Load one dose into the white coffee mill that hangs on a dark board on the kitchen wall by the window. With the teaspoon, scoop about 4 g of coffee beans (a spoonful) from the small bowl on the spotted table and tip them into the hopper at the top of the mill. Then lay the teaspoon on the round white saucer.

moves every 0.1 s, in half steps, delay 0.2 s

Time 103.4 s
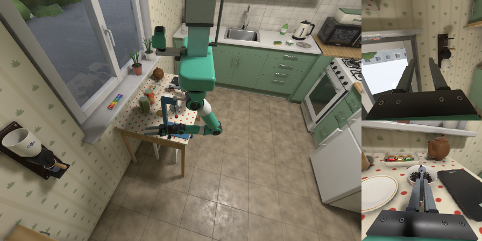C547 R486775626422532553556500583008e530722543 L438719426401510500500500400038e561713428

hold
hold
R500498500
hold
hold
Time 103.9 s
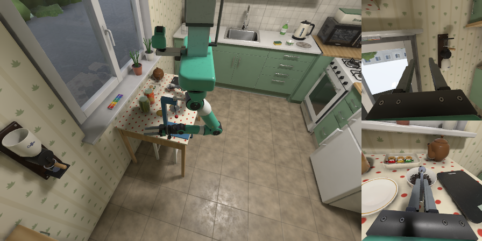C547 R485772627422532553556500583008e530722541 L438719426401510500500500400038e561713428

hold
hold
hold
R490490501500496500500
R475478501500492500500
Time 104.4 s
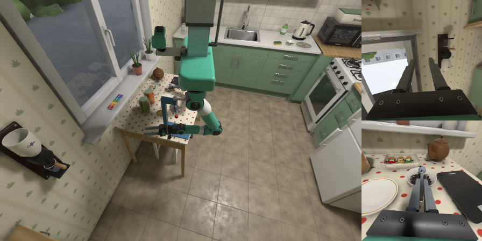C547 R485772627422532553556500583008e530722541 L438719426401510500500500400038e561713428

R452456501500484500500
R429438498501478502500
R403412495501470502500
R382392488501464502500
R365376481501458502500
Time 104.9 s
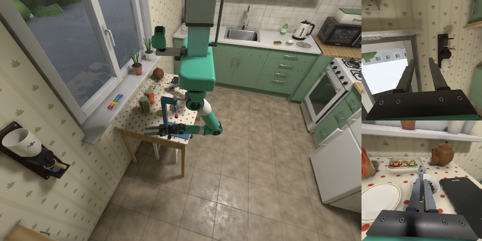C547 R478766627418532547550500587008e529722542 L438719426401510500500500400038e561713428

R356366471501456502500
R351364460501456502500
R353362451500456500500
R354360442500458500500
R358360435500458500500
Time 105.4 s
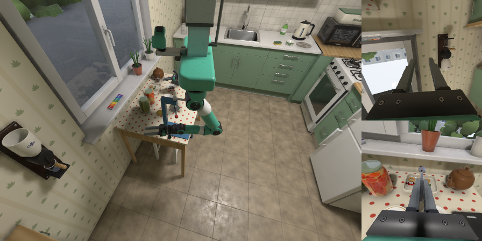C547 R456746623409532527528500596008e525721548 L438719426401510500500500400038e561713428

R362360427501460502500
R366360418501462502500
R373360412501464502500
R377360404500466500500
R381362399500468500500
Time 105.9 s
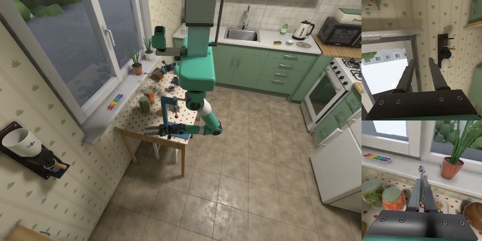C547 R427718610405532500500500600008e514715558 L438719426401510500500500400038e561713428

R386362393498468501500
R393360387499470502500
R400360383499470502500
R404360378500472500500
R410362374500474500500
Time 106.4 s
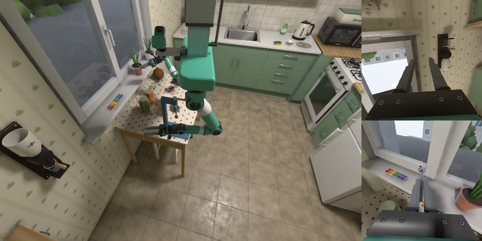C547 R407694593407533483482500598008e498706565 L438719426401510500500500400038e561713428

R417362370500474500500
R424362366500474500500
R433360361500476500500
R439360359500476500500
R447364359500478500500
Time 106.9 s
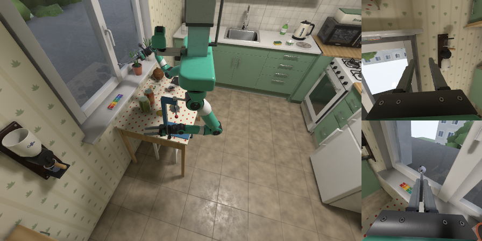C547 R390669570412533467465500594008e479690565 L438719426401510500500500400038e561713428

R456370361500480500500
R467386372501482498500
R476404388501484498500
R483428413501488498500
R491450438501492498500
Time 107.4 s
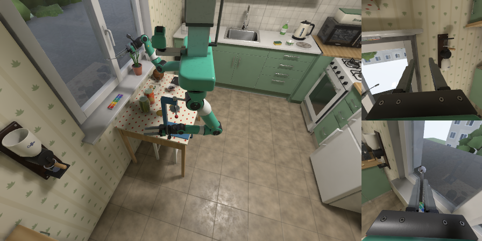C547 R379642542418534454451500587008e463671558 L438719426401510500500500400038e561713428

R495470462501494498500
hold
hold
hold
hold
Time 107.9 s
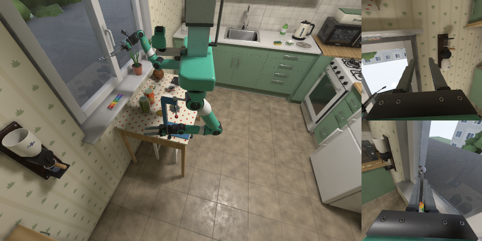C547 R378634532421536450447500585008e458661552 L438719426401510500500500400038e561713428

B500501500
B502505502
B506512506
B511521511
B516531516
B519539520
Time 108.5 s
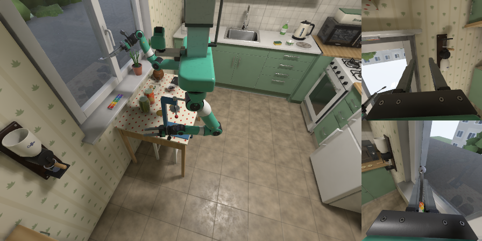C547 R376634528422536449446500584008e457661550 L437719423401510499501500400038e560713426

B523547524
B525553527
B528559530
R499500498 B530564532
B532567533
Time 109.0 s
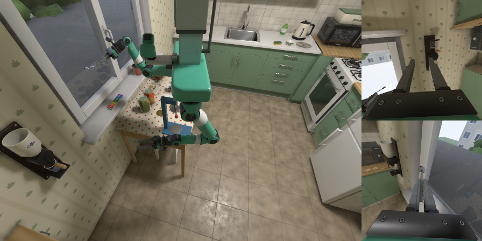C547 R360634495426536443439500580008e441661526 L429719395401510491509500400038e552713410

B533569534
B532569534
B532568534
B531565533
B529561531
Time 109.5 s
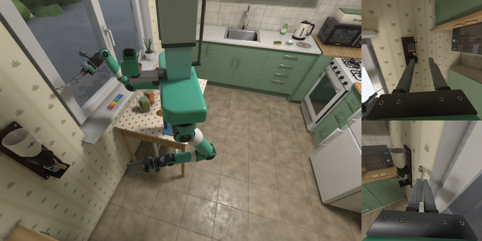C547 R342634443433536435431500572008e418661484 L422719352403510480520500402038e542713381

B527557529
B524551526
B521544522
B517536518
B513527514
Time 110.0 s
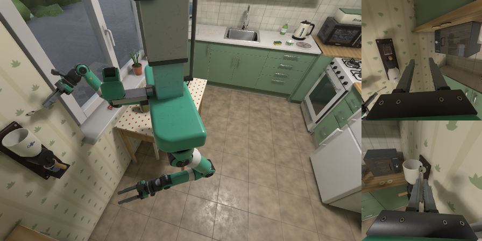C547 R331634397440536429424500565008e402661444 L420719314405510470530500405038e537713355

B509518510
B505509505
hold
hold
R496504495
